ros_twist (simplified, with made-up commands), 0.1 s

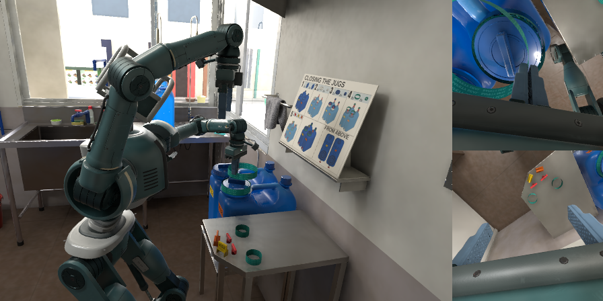R 352 -24 1316, 0 0 -100, 0 100 0, 110. L 363 326 979, 0 1 -100, -45 -89 -1, 2. Base. Camera 467 -880 1482, -12 94 -32, 99 14 6

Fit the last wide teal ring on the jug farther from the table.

right_twist: {linear: {x: 0.000, y: 0.000, z: 0.000}, angular: {x: 0.00, y: 0.00, z: 0.00}}
right_gripper: {position: 0.110}
left_twist: {linear: {x: -0.135, y: 0.230, z: -0.001}, angular: {x: 0.00, y: -0.04, z: 0.56}}
left_gripper: {position: 0.000}
cmd_vel: {linear: {x: 0.000, y: 0.000}, angular: {z: 0.00}}
